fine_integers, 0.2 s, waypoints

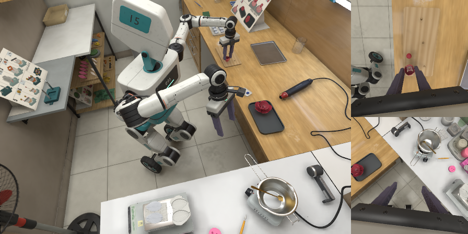R 515 -116 279, 26 -4 -96, -14 -99 0, 86. L 257 591 59, 0 0 -100, 63 78 0, 36. Base. Camera 639 -584 990, -39 46 -80, 85 51 -12
51494,-11624,27888,30881,-2113,4181,8623,25654,59056,5896,-10516,-29597,41,3566,0,0,0

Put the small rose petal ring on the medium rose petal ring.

51494,-11629,27889,30882,-2112,4181,8623,26224,58569,9427,-10509,-29590,55,3082,14,-6,-2
